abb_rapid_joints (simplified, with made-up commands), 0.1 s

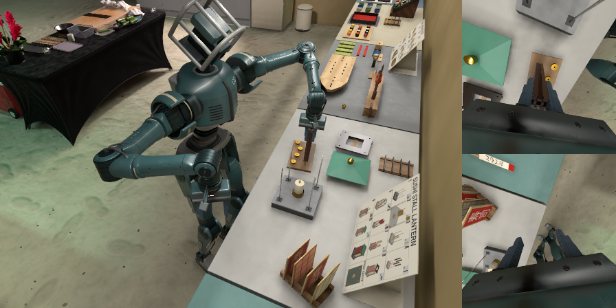R joints 116 76 -103 107 -80 100 -104, 401 -388 324, -1 0 -100, -70 -71 0, 66. L joints 105 64 -117 119 89 -75 -15, 387 279 185, 0 0 -100, -93 -36 0, 22. Torso joints 487. Base. Camera 843 -791 1086, -50 56 -66, 77 64 -4
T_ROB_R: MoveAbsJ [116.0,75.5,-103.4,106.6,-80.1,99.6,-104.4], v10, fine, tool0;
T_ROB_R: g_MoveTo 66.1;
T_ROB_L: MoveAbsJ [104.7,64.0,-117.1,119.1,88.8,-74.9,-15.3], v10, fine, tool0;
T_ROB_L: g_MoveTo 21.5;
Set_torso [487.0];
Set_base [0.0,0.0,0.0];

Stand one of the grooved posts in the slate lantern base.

T_ROB_R: MoveAbsJ [116.1,75.5,-103.4,106.5,-80.0,99.7,-104.5], v30, fine, tool0;
T_ROB_L: MoveAbsJ [111.0,64.0,-114.8,120.0,95.0,-80.8,-15.3], v300, fine, tool0;
T_ROB_L: g_MoveTo 0.0;
Set_torso [485.7];
